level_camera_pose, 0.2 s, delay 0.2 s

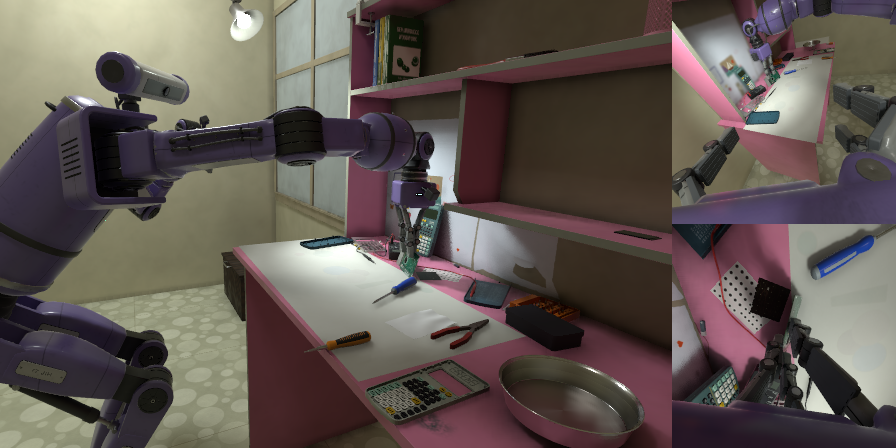R 191 266 976, -1 100 -5, -99 -2 -16, 3. L -326 80 1278, 73 36 -58, -63 5 -77, 128. Camera 328, 0 21 98, 100 -2 0
R548567494499600495401498484003 L419520569573536442437505423128

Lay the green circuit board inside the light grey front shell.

R545565493500600495401500484000 L419520570573536442437505423128
